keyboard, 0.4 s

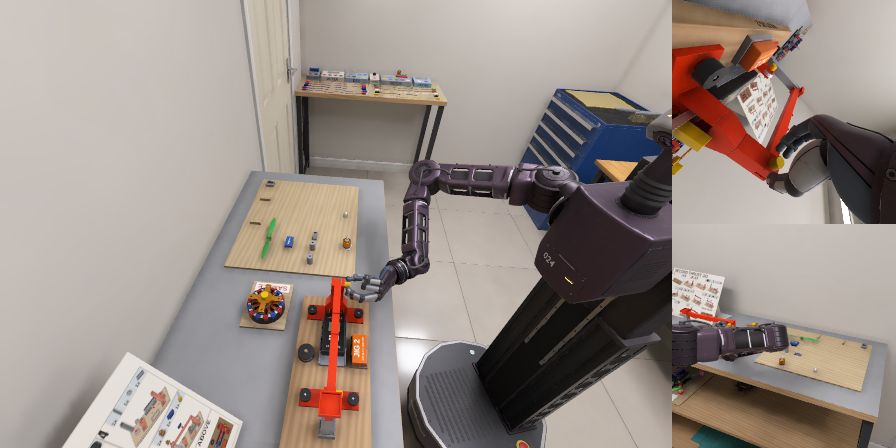R 61 611 464, -99 -11 3, -2 -9 -100, 27, tips 12 19 104, 20 59 106, 5 58 106, -8 33 55, -18 33 50. Base. Camera 1614, 3 66 75, 100 -4 0

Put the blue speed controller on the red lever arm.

> d26 f6 w29 e4 l7
